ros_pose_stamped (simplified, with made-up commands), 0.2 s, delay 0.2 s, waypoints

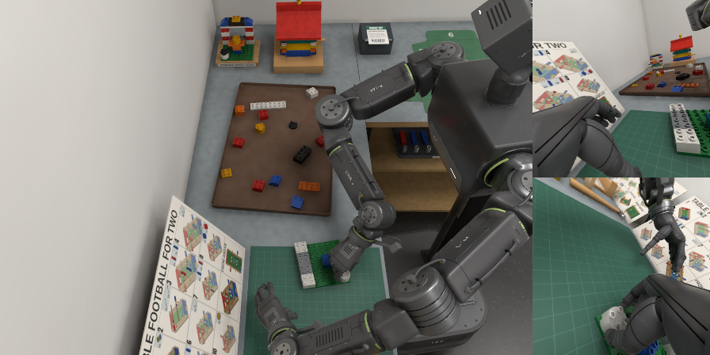R 402 168 25, 1 1 -100, 87 50 1, 16, tips 13 19 104, 12 58 105, 6 38 52, -8 36 47, -18 35 43. L 576 229 65, -28 -51 -81, -56 78 -30, 81, tips 13 10 103, 18 -89 104, 3 -90 105, -11 -90 102, -24 -88 86. Base. Camera 626 634 1093, -5 -61 -79, -99 14 -5
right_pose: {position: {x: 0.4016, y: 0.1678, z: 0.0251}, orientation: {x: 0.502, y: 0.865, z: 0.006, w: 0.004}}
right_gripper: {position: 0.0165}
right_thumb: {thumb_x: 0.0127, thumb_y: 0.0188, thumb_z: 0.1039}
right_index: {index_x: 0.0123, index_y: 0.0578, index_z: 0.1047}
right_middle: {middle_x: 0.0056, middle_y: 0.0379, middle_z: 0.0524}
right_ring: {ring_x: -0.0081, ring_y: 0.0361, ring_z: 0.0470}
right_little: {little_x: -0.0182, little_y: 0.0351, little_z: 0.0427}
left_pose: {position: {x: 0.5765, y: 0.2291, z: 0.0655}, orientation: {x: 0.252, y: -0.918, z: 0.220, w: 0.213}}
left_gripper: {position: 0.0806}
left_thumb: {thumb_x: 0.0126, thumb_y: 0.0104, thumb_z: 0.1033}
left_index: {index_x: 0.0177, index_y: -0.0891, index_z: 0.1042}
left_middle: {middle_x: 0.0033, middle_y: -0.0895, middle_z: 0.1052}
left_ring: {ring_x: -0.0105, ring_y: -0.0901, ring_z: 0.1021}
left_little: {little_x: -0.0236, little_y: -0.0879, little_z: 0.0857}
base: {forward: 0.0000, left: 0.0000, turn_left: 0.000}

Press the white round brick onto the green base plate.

right_pose: {position: {x: 0.4049, y: 0.1619, z: 0.0382}, orientation: {x: 0.502, y: 0.865, z: 0.005, w: 0.004}}
right_gripper: {position: 0.0215}
right_thumb: {thumb_x: 0.0128, thumb_y: 0.0141, thumb_z: 0.1040}
right_index: {index_x: 0.0122, index_y: 0.0627, index_z: 0.1048}
right_middle: {middle_x: 0.0056, middle_y: 0.0379, middle_z: 0.0534}
right_ring: {ring_x: -0.0083, ring_y: 0.0346, ring_z: 0.0475}
right_little: {little_x: -0.0177, little_y: 0.0341, little_z: 0.0426}
left_pose: {position: {x: 0.5766, y: 0.2284, z: 0.0661}, orientation: {x: 0.253, y: -0.918, z: 0.220, w: 0.213}}
left_thumb: {thumb_x: 0.0127, thumb_y: 0.0104, thumb_z: 0.1033}
left_index: {index_x: 0.0177, index_y: -0.0890, index_z: 0.1043}
base: {forward: 0.0005, left: -0.0008, turn_left: 0.001}
